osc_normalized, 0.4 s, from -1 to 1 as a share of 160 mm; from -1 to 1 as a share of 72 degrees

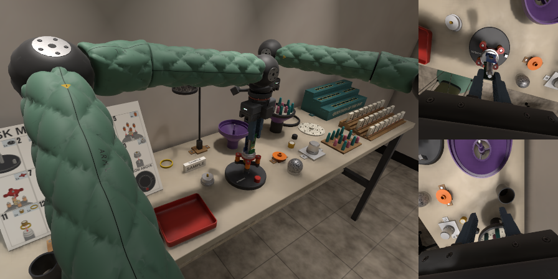R 925 -243 174, 0 0 -100, 95 30 0, 44. L 696 -92 180, -3 -1 -100, 35 -94 0, 19. Camera 104 273 587, 80 -28 -54, -31 -95 4

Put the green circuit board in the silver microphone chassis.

[0.000, 0.000, 0.000, 0.000, 0.000, 0.000, 0.20, 0.000, 0.006, -0.053, -0.001, 0.006, 0.000, 1.00]
